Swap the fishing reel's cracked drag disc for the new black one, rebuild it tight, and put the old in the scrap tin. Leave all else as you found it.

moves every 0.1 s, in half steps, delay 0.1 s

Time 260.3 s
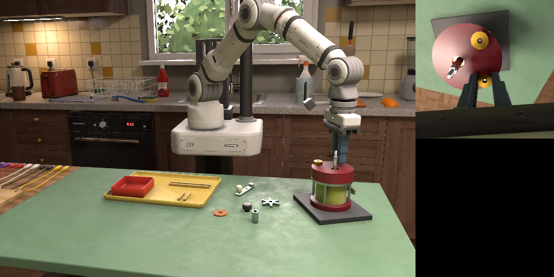C513 R584575498500600500507500600020e539478569

R502500499498624501500
R502500499498622501500
R502500499497622499500
R501500497498622501500
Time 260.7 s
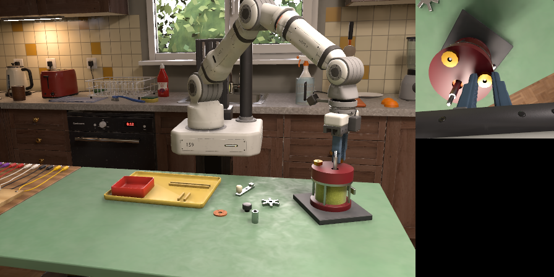C513 R584575499500600501574500568020e539478569

R501500497498622501500
R501500497498622501500
R499500498498622501500
R499500498498622501500
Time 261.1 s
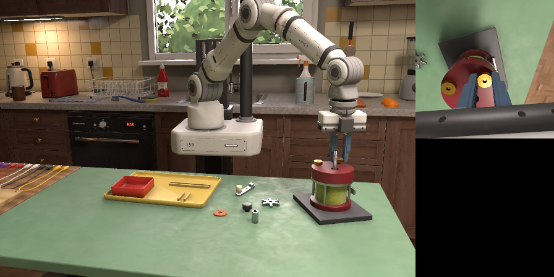C513 R585575499500600500598500478020e539478569

R499500498498624501500
R499500498498624501500
R499500498498622501500
R499500498498622501500
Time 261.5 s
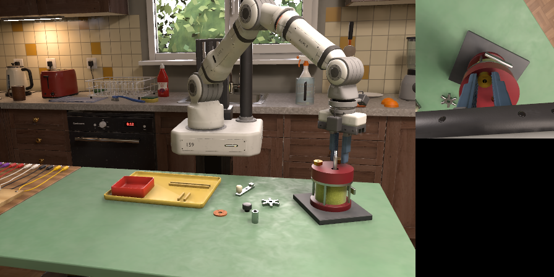C513 R585575499500600500547500412020e539478569

R497500499498622501500
R497500499498622501500
R497500499499622503500
R497500499499616503500
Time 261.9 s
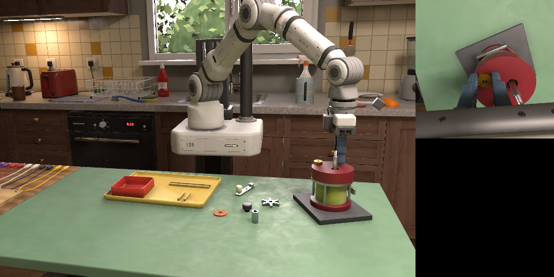C513 R585575498501600500465500406020e539478569

R497500499500576500500
R498500501500532500500
hold
hold
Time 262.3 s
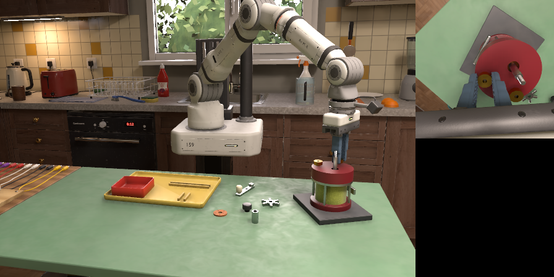C513 R585575498500600500428500431020e539478569

R498500501500498500510
hold
hold
hold
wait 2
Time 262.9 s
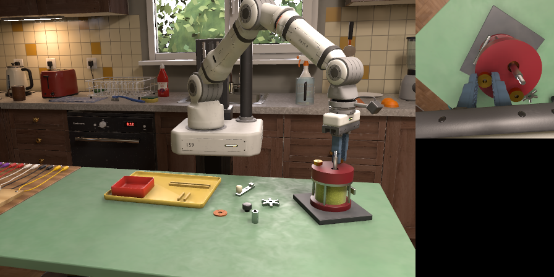C513 R584575498500600500428500431026e539477569

R500500500500492500500
R500500500500452500500
R500500500500408500500
R500500500500384500500
